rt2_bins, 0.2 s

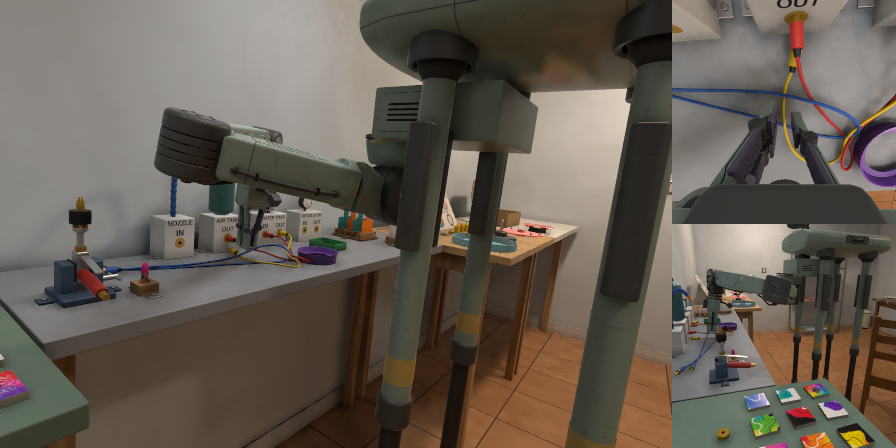R 620 17 57, 16 -1 -99, -6 -100 0, 18. Base. Camera -146 640 259, 61 -78 -14, -77 -63 9

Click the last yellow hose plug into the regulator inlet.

0 130 128 122 129 133 128 217 128 128 128
